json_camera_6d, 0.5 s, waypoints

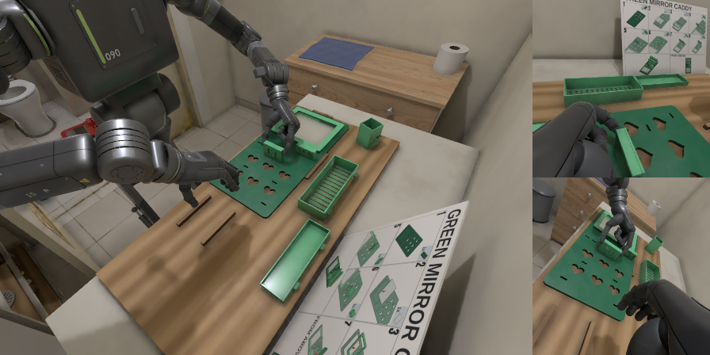R -121 30 569, 6 67 74, 73 -54 43, 65, tips 15 7 124, 21 87 126, 4 87 125, -13 86 122, -27 88 110. L 25 -93 782, -38 91 18, -78 -42 47, 39, tips 17 -11 124, 16 -85 126, 6 -45 63, -10 -43 56, -22 -42 51. Base. Camera 1440, -6 -67 -74
{"right": {"position": [-0.121, 0.030, 0.569], "rotation": [-0.686, -0.514, 0.514, 0.725, -0.540, 0.427], "gripper": 0.065, "thumb": [0.015, 0.007, 0.124], "index": [0.021, 0.087, 0.126], "middle": [0.004, 0.087, 0.125], "ring": [-0.013, 0.086, 0.122], "little": [-0.027, 0.088, 0.110]}, "left": {"position": [0.025, -0.093, 0.782], "rotation": [-0.498, -0.039, -0.866, -0.777, -0.423, 0.465], "gripper": 0.039, "thumb": [0.017, -0.011, 0.124], "index": [0.016, -0.085, 0.126], "middle": [0.006, -0.045, 0.063], "ring": [-0.010, -0.043, 0.056], "little": [-0.022, -0.042, 0.051]}, "base": [0.000, 0.000, 0.000]}

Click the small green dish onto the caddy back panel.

{"right": {"position": [-0.120, 0.030, 0.569], "rotation": [-0.679, -0.522, 0.516, 0.731, -0.538, 0.419], "gripper": 0.064, "thumb": [0.015, 0.007, 0.124], "index": [0.021, 0.087, 0.126], "middle": [0.004, 0.087, 0.125], "ring": [-0.013, 0.086, 0.122], "little": [-0.027, 0.089, 0.109]}, "left": {"position": [0.025, -0.092, 0.782], "rotation": [-0.492, -0.026, -0.870, -0.778, -0.436, 0.453], "gripper": 0.023, "thumb": [0.017, -0.049, 0.115], "index": [0.019, -0.048, 0.118], "middle": [0.006, -0.045, 0.063], "ring": [-0.010, -0.043, 0.056], "little": [-0.021, -0.042, 0.051]}, "base": [0.000, 0.000, 0.000]}
